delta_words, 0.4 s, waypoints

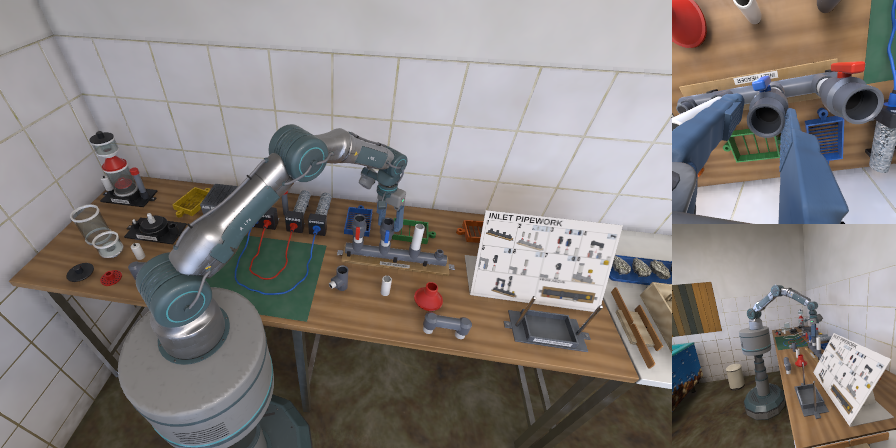R 174 849 943, 0 100 1, -81 0 58, 49. Base. Camera 1031, 1 68 74, 100 -1 0

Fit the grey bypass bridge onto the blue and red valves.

R left 1 up 5 away 2 tipaway 0 open 2 B500500500
